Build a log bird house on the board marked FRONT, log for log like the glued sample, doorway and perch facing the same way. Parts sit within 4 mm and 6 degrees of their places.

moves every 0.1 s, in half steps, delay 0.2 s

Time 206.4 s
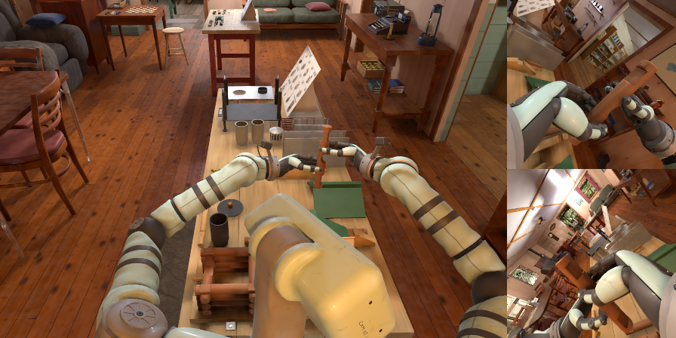C535 R544619442404499527526525593020t513523604i517555605m503555605e613640347 L542631439594499467468474409030t513482604i518439605m504439605e435651393

Lt500497500i500504500
Lt500497500i500504500m500505500
Li500504500m500504500
Lt500497500i500504500
Li500501500m500501500
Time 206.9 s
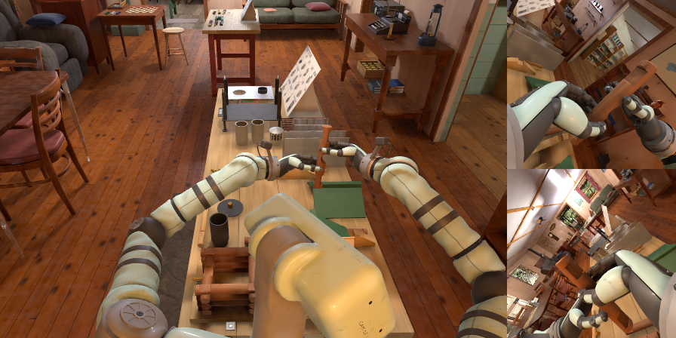C535 R544619442404499527526525593020t513523604i517555605m503555605e613640347 L542631439594499467468474409023t513479604i518443605m504443606e435651393

Lt501491498i499504499m500502499
Lt501485496i499508498m500504498
Lm500505498
Lt501485496i500510497m500507498
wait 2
R498496496t501506498i500497499m500498499 Lt501482495i499511497m500507498
R498494496t500501500i500499500m500499500 Lt501483495
Rt500499500i500501500m500501500 Li499510497
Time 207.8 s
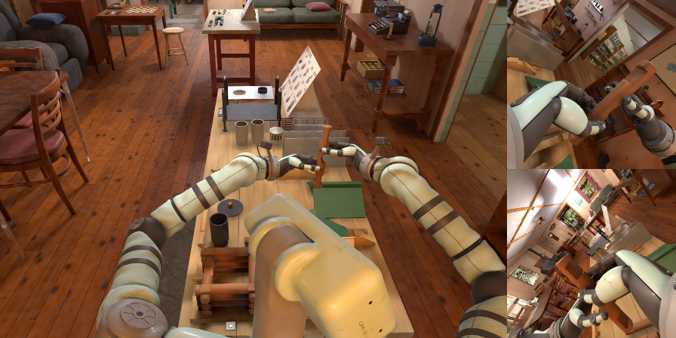C535 R544619442404499527526525593020t513523604i517555605m503555605e613640347 L541631439594499467468474409020t513477604i518445605m504445605e435651393

R503496495t500498500i500502500m500502500 L495498497t501484495i500509497
R521496491t500498500i500502500m500503500 L480500500502502501500t501486496i500508498m500506498
R542500483500500497500t500497500i500503500m500503500 L462504502508506503500t501487497
R560510467500496483500t500494500i500506500m500506500 L448514490519514511500t501488497i500507498m500505498
R568518453499490467500 L442524478530524516500
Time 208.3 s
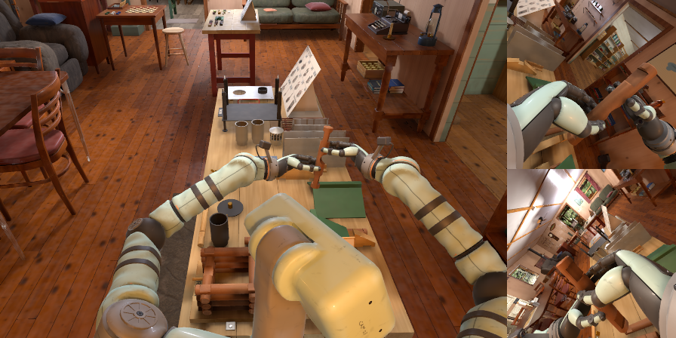C535 R546619441404499527526525593024t512520605i517557605m503558605e614640346 L540632440594499466467474409020t513477604i518445605m504445606e433651393

R558522446500488456500 L440530470536530518500t501489497i500506498
R545526444500486448500 L440532467538532520500
R539528445499484446500 L438534466538532520500m500504498
R537530445499484446500 L438534466538532520500
R537530445498486447500 L440534467539532521500t501487496i500507498m500505498
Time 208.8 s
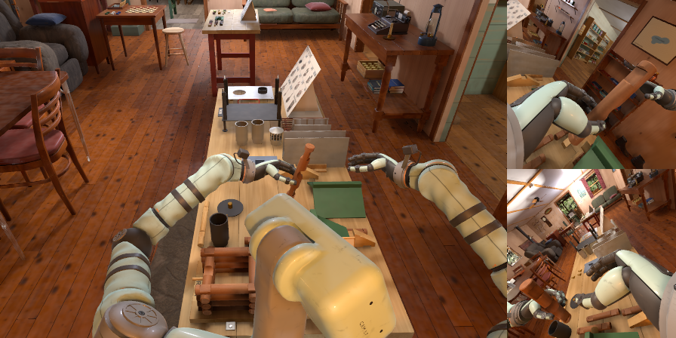C535 R562625430406530519525518595036t512515605i517563605m503563605e624637335 L524640434584524451451493413020t513477604i518445605m503445605e425656389

R537530445498486447500 L441532465538532522500t501486496i500508498
R537530445499486446500 L442532464538532522500t501485495i499509497m500506498
R535530444498484444500 L442534464538532522500t501484495i499510497
R535532444498484444500 L441534465537532521500
R534532446499486446500 L441534465537532521500m500507498
